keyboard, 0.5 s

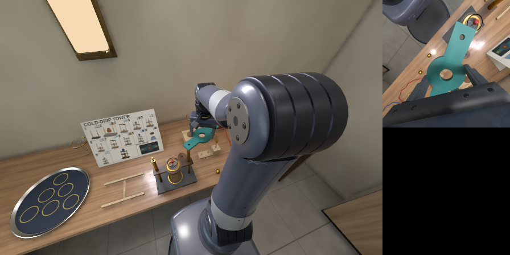R 52 483 418, 0 100 -2, -99 0 16, 86. Base. Camera 803, 0 72 69, 100 0 0

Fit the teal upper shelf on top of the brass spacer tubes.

> a106 r14 s34 i1 e15 x11
